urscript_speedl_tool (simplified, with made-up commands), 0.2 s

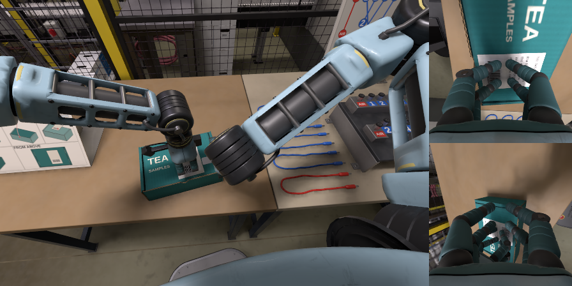R 24 419 260, -2 85 52, 24 51 -82, 16, tips 19 -16 131, 19 16 131, -19 16 131, -19 -16 131. L -82 474 267, -1 100 7, -28 -7 96, 5, tips 19 15 131, 19 -6 128, -19 -5 128, -19 21 132. Base. Camera 565, 0 81 58, 100 0 0

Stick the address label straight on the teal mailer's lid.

right: speedl(in_tool([0.174, -0.100, 0.033, -0.62, -0.02, -0.08]), a=5)
right: rq_move(219)
right: set_thumb([0.000, 0.000, 0.000])
right: set_index([0.000, 0.000, 0.000])
right: set_middle([0.000, 0.000, 0.000])
right: set_ring([0.000, 0.000, 0.000])
left: speedl(in_tool([-0.062, 0.006, 0.001, 0.02, 0.00, 0.00]), a=5)
left: rq_move(255)
left: set_thumb([0.000, -0.004, -0.005])
left: set_index([0.000, -0.014, -0.006])
left: set_middle([0.000, -0.014, -0.007])
left: set_ring([0.000, 0.011, -0.013])
set_base([0.000, 0.000, 0.00])
